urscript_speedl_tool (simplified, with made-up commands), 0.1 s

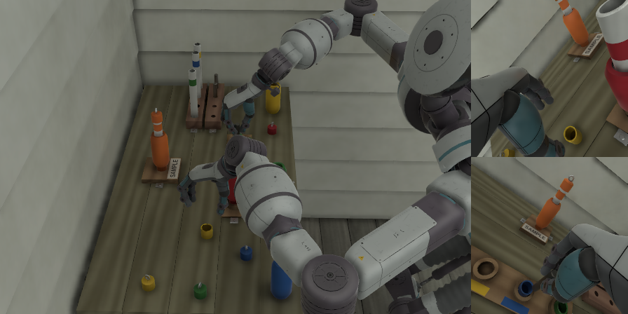R 4 1099 1621, 0 100 0, -100 0 3, 5, tips 22 44 153, 34 70 155, 9 70 154. L -90 1118 1264, -8 99 -8, 90 4 -44, 74, tips 21 -10 153, 34 -106 155, 9 -105 155. Base. Camera 1240, 0 60 80, 100 0 0

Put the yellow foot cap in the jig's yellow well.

right: speedl(in_tool([0.022, 0.002, 0.044, 0.00, 0.00, 0.00]), a=5)
right: rq_move(255)
right: set_thumb([0.000, 0.000, 0.000])
right: set_index([0.000, 0.000, 0.000])
right: set_middle([0.000, 0.000, 0.000])
left: speedl(in_tool([-0.003, 0.004, 0.131, -0.10, 0.18, -0.15]), a=5)
left: rq_move(94)
left: set_thumb([0.000, 0.000, 0.000])
left: set_index([0.000, 0.000, 0.000])
left: set_middle([0.000, 0.000, 0.000])
set_base([0.000, 0.000, 0.00])
